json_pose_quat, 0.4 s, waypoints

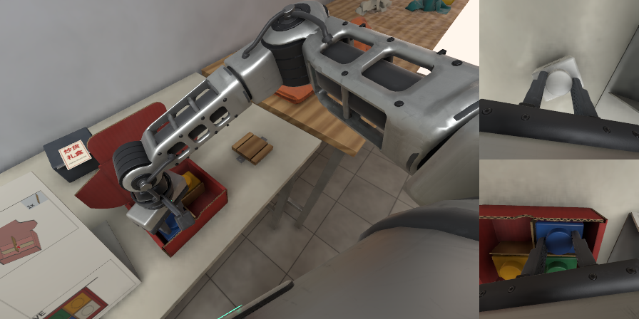R 347 20 59, 0 0 -100, -60 80 0, 39. L 453 532 58, 8 -19 -98, -91 -42 0, 39. Base. Head -26 52. Camera 108 -33 530, 55 -27 -79, -44 -90 0
{"right": {"position": [0.347, 0.020, 0.059], "rotation": [0.001, 0.314, -0.949, 0.002], "gripper": 0.039}, "left": {"position": [0.453, 0.532, 0.058], "rotation": [0.057, 0.837, -0.537, 0.085], "gripper": 0.039}, "base": [0.000, 0.000, 0.000], "head": [-0.454, 0.906]}

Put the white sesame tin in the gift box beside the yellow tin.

{"right": {"gripper": 0.050}, "left": {"rotation": [0.057, 0.837, -0.537, 0.086], "gripper": 0.029}}
